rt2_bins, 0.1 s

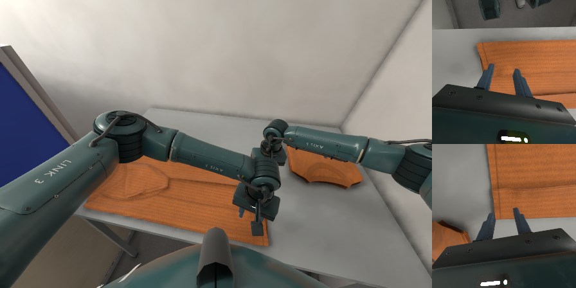R 498 -184 67, 0 0 -100, 3 100 0, 40. L 322 -104 83, 0 1 -100, 43 90 0, 41. Base. Head 0 42. Camera 113 0 571, 74 0 -67, 0 -100 0

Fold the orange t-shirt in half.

0 128 128 125 130 129 120 163 127 121 124 128 128 137 159 128 128 128 128 128
